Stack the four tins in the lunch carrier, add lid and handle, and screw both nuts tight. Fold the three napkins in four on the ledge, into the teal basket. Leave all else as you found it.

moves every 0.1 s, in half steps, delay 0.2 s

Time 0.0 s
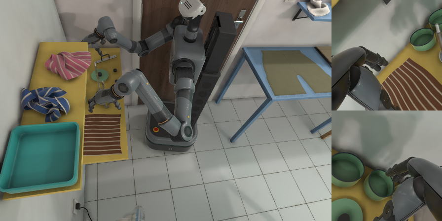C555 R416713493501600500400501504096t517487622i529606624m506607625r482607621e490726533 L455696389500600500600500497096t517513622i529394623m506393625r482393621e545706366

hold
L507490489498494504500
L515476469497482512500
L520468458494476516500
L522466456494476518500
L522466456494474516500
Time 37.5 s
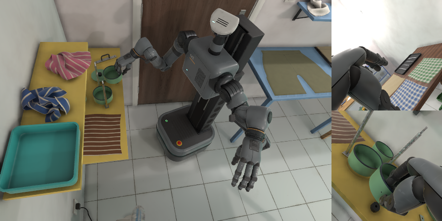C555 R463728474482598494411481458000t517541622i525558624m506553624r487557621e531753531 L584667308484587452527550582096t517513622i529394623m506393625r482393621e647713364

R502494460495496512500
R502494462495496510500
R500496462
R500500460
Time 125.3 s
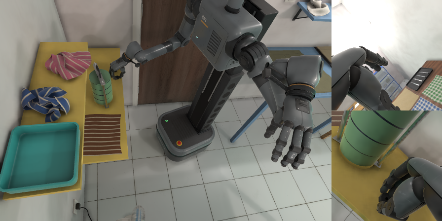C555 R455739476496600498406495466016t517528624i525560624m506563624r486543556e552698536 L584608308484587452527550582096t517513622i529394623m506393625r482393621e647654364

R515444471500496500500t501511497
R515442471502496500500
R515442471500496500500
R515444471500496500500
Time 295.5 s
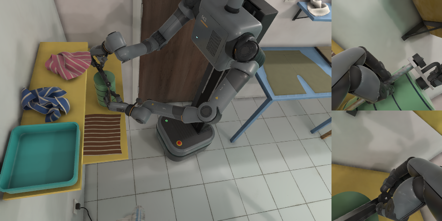C555 R435695452496600502409496541021t517526623i525562624m506565624r486543557e513684504 L453716425453500588588500547000t517458623i524447624m506449623r487445620e572674376

Rt500496500r500499505
Rt500499500r500499506
Rt500501500r500499505
Rm500501500r500499504
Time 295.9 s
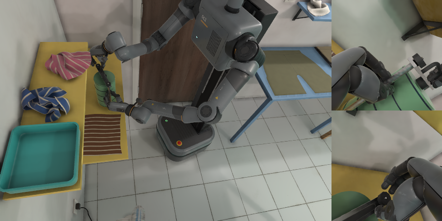C555 R435695452496600502409496541035t517520623i526571624m506571624r487541561e513684504 L453716425453500588588500547000t517458623i524447624m506449623r487445620e572674376

hold
R502496500r500500501
R502494502500498500500
R502494502500484502500
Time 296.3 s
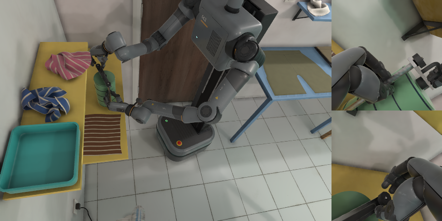C555 R435695452496600502409496541035t517521623i526572624m506572624r487540566e513684504 L453716425453500588588500547000t517458623i524447624m506449623r487445620e572674376

R502498500500470502500
R502500500500464500500
R502500500500464500500
R502498500500464500500
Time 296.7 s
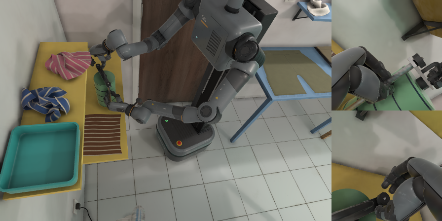C555 R435694452496600501403495523035t517521623i526572624m506572624r487540566e514686508 L453716425453500588588500547000t517458623i524447624m506449623r487444620e572674376

R504498500500462500500
R502498500500462500500
R502500500500462500500
R502498500500464500500e497498534 Lt504476489i498518492r500504498
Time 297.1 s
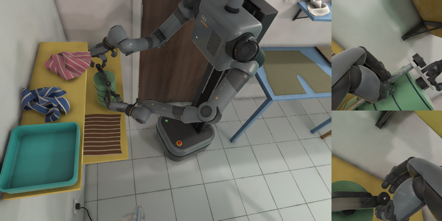C555 R435694452495600500400495496035t517521623i526572624m506572624r487540566e514687515 L453716425453500588588500547000t517458623i524447624m506449623r487444620e572674376

R502498500500464500500
R502500500500462500500
R502500500498462500500
R502498500498464500500
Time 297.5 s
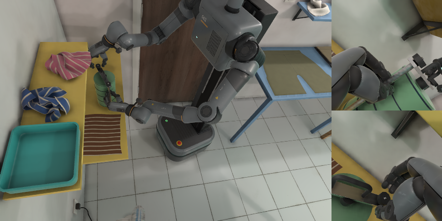C555 R435694452495600499404495472035t517521623i526572624m506572624r487540566e514686520 L453716425453500588588500547000t517458623i524447624m506449624r487444620e572674376

R502498500500464500500
R502498500500462500500
R502498500500462500500
R502500500500464500500
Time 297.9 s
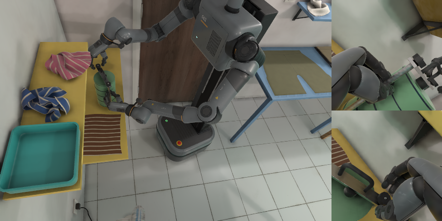C555 R435694452496600498418495443035t517521623i526572624m506572624r487540566e512685526 L453716425453500588588500547000t517458623i524447624m506449624r487444620e572674376

R502500500500464500500
R502500500498464500500
R500500502498464500500
R500500500500462500500
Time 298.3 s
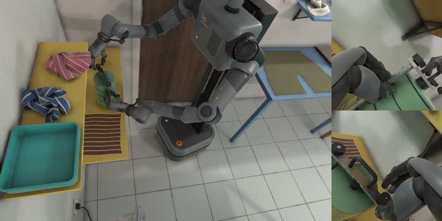C555 R435695452497600497436495423035t517521623i526572624m506572624r487540566e510682529 L453716425453500588588500547000t517458623i524447624m506449624r487444620e572674376

R502500500500464500500
R502500500500478500500
hold
hold
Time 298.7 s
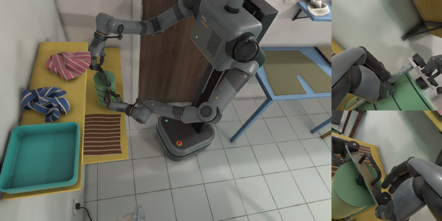C555 R435695452498600496456495410035t517521623i526572624m506572624r487540566e507680531 L453716425453500588588500547000t517458623i524447624m506449624r487444620e572674376

R502498502t500502500i500498500m500498500
R504498502500502498500t500505500i500496500m500496500
hold
Rt500504500i500496500m500496500
Rt500503500i500496500m500496500
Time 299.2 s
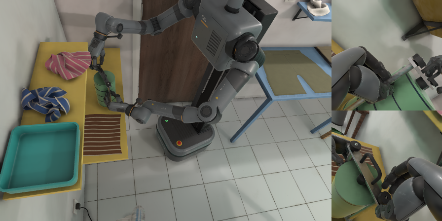C555 R436695452498600496456496411029t517524623i526569624m506570624r487540566e507680531 L453716425453500588588500547000t517458623i524447624m506449624r487444620e572674376

Rt500503500i500496500m500496500
Rt500503500i500496500m500496500
Rt500504500i500496500m500496500
Rt500499500i500496500m500501500
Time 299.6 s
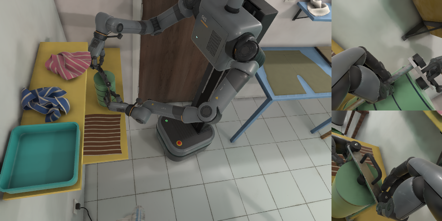C555 R436695452498600496456496411021t517527623i525564624m506565624r487540566e507680531 L453716425453500588588500547000t517458623i524447624m506449624r487444620e572674376

R502500500500502500500t500501500i500501500m500499500
R502500500500514500500t500507498i500498499m500497499r500500499
R500500500500528500500t501512497i500496499m500494498r500500497
R500500500500536500500t501510498i500496499m500495498
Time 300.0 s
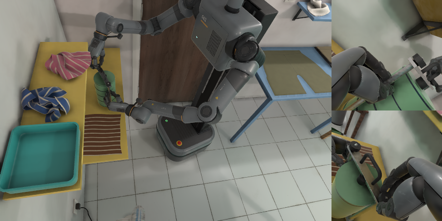C555 R436695452498600496452496412019t517528624i525563624m506565625r487540566e508680531 L453716424453500588588500547000t517458623i524447624m506449624r487444620e572674376

R500498500500538502500t501510498i500496499m500495498r500500497
R500498500500538502500t501510497r500500497
R500498500500538500500t501511497m500495498
R500500500500538500500i500496499r500500497
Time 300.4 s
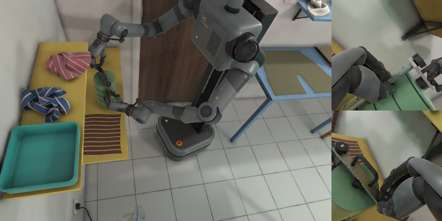C555 R436695452497600496430495429018t517529623i525562624m506564624r487540562e511683529 L453716425453500588588500547000t517458623i524447624m506449624r487444620e572674376

R500500500500538500500i500495498
R500498500500538500500t501511497r500501497
R500498500502536500500t502512497m500494498
R500498500502536500500r500501498
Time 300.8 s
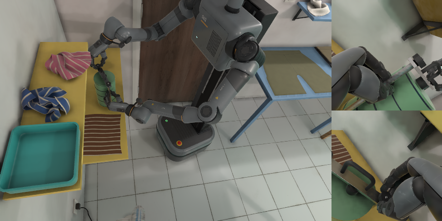C555 R435695452497600497413496451017t517529623i525562624m506564624r487541559e513685525 L453716425453500588588500547000t517458623i524447624m506449624r487444620e572675376

R500498502500538502500t502513497r500501499
R502498502500538502500i500494499r500501499
R500498502500536500500
R500498502500536500500t501513496r500501499
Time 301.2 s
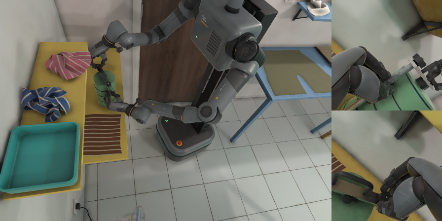C555 R435695452496600498403495477017t518530623i525563624m506563624r487542557e514687520 L453716425453500588588500547000t517458623i524447624m506449624r487444620e572675376

R500498502502538500500m500493497
R500500502502538500500t501514496i499493498 Lt506477489m500499501r500504499
R500498502500536500500
R500498502500536500500
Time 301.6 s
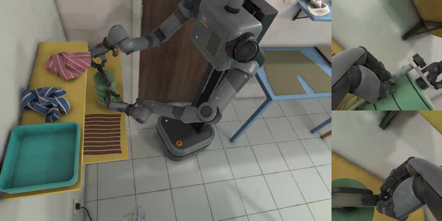C555 R435695452496600500400496505017t518529623i525562625m506563624r486543556e514686513 L453716425453500588588500547000t517458623i524447624m506449624r487444620e572675376

R500498502500538500500
R502498502502538500500
R502498502502534500500
R502498502500522500500 Lt505477489r500505498
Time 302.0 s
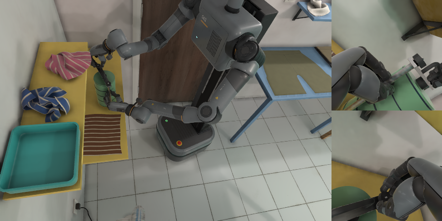C555 R435695452496600501405496532017t518529623i525562625m506563624r486543556e514685506 L453716425453500588588500547000t517458623i524447624m506449624r487445621e572675376

hold
hold
Rt500511497i500495498m500496498
R500498502t500504499i500498499m500498499
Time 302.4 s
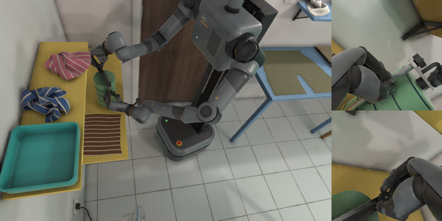C555 R435695452496600502409496542017t518529623i525562625m506563624r486543556e513684504 L453716425453500588588500547000t517458623i524447624m506449624r487445621e572675376

Rt500499500i500501500m500501500
Rt500499500i500502500m500501500
Rt500499500i500502500m500502500
Rt500499500i500503500m500503500
Rt500495499i501507500m500506500r500499502
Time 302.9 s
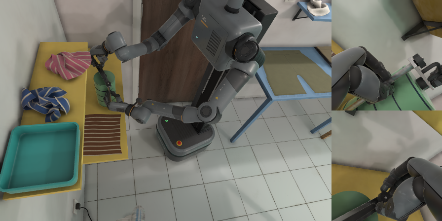C555 R435695453496600502409496541021t518526624i525564624m506564624r486543556e513684504 L453716425453500588588500547000t517458623i524447624m506449624r487445621e572675376

Rt499494499i501508500m500507500r500499505
Rt499495500r500499505
Rt499498500r500499505
Rr500499505
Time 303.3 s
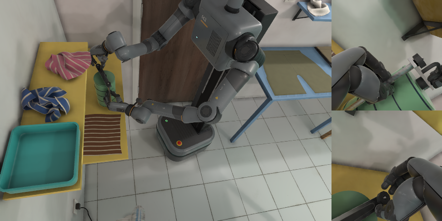C555 R435695453496600502409496541034t517521623i526572624m506571624r487542560e513684504 L453716425453499588588500547000t517458623i524447624m506449624r487445621e572675376

Rt500501500r500499505
hold
R502496500
R502494500500498500500
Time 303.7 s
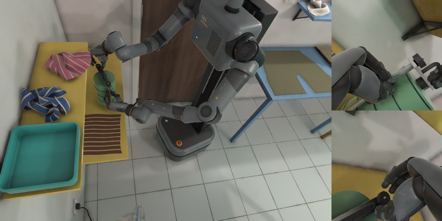C555 R435695453496600502409496541035t517521623i526573624m506572624r487541566e513684504 L453716425453499588588500547000t517458623i524447624m506449624r487445621e572675376

R502496498500484500500
R502498498500470500500
R504500500500464500500e500506538
R502498502500462500500
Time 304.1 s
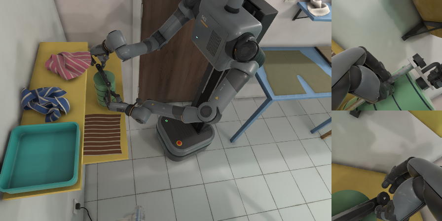C555 R435694452496600501405496530035t517521623i526573624m506572624r487541566e513685506 L453716425453499588588500547000t517458623i524447624m506449624r487445621e572675376

R502498500500462500500
R502500500500464500500
R502500498500464500500
R502498500500464500500
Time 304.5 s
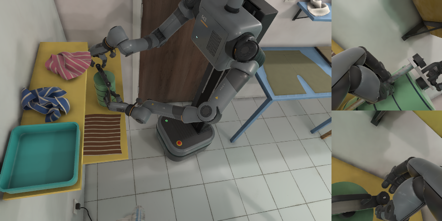C555 R435694452496600501400496506035t517521623i526573624m506572624r487541566e513686512 L453716425453499588588500547000t517458623i524447624m506449624r487445621e572674376

R504498500498462500500
R502498500498462500500
R502498500500464500500
R502498500500464500500
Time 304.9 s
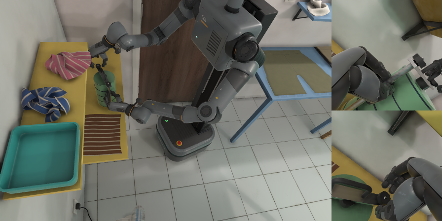C555 R435694452496600499403496475035t517521623i526573624m506572624r487541567e514686520 L453716425453499588588500547000t517458623i524447624m506449624r487445621e572675376

R502498498500462502500
R502498500500464500500
R502498502498464500500
R502498500498462500500
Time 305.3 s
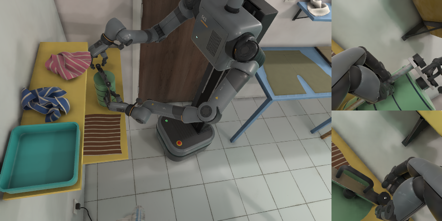C555 R435694452496600498414496450035t517521623i526573624m506572624r487541567e513685525 L453716425453499588588500547000t517458623i524447624m506449624r487445621e572675376

R502500500500462500500
R502500500500464500500
R502500500500464500500
R502500500500464500500
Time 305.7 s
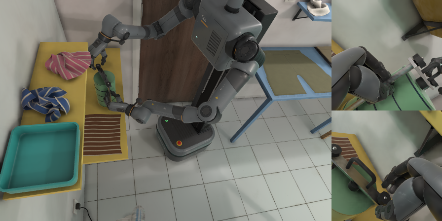C555 R436694452497600497431496428035t517521623i526573624m506572624r487541567e511683529 L453716425453499588588500547000t517458623i524447624m506449624r487445621e572675376

R502500500500464500500
R502500500498466500500
R502500500498478500500
hold
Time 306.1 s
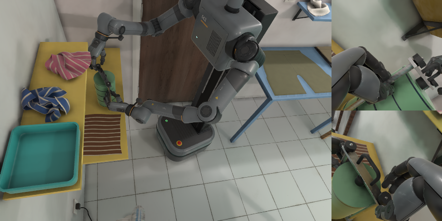C555 R436695452498600496453495412035t517521623i526573624m506572624r487541567e508680531 L453716425453499588588500547000t517458623i524447624m506449624r487445621e572675376

hold
Rt500502500i500498500m500498500
R502498502502500500500t500504500i500496500m500496500
Rt500504500m500496500
Rt500504500i500496500m500496500
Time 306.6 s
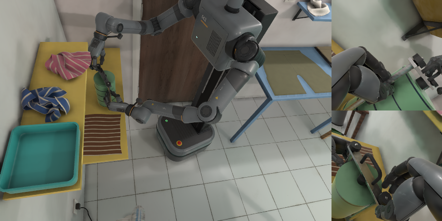C555 R436695452498600496456495410031t517523623i526571624m506570624r487541567e507680531 L453716425453499588588500547000t517458623i524447624m506449624r487445621e572675376

Rt500503500i500496500m500496500
Rt500503500i500496500m500496500
Rt500503500i500496500m500496500 Lt504477490r500505497
Rt500503500i500496500m500496500
